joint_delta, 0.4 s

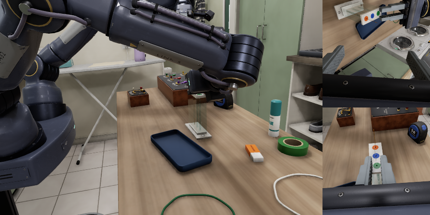R joints 29 48 16 63 32 84 -113, 575 -222 134, 3 91 -41, 100 -3 0, 14. L joints -17 59 8 35 21 93 9, 571 -83 240, -26 -67 -69, -14 -68 72, 110. Torso joints 450. Camera 373 -773 278, 16 94 -31, 98 -19 -7

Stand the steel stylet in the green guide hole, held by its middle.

R523499499432494575520522
